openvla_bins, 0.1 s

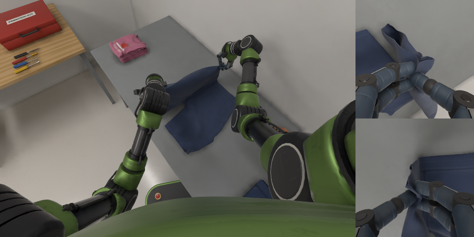R 249 -300 942, -11 29 95, 58 80 -18, 0, tips 0 -6 142, 12 6 144, -12 6 144. L -80 -120 738, 2 1 100, -20 -98 1, 0, tips 0 3 140, 12 -7 144, -12 -7 144. Base. Camera 883, 0 -44 -90

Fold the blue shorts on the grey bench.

129 130 127 128 128 128 0 128 128 128 128 128 128 128 128 128 129 131 131 128 128 128 0 128 128 128 128 128 128 128 128 128 128 128 128
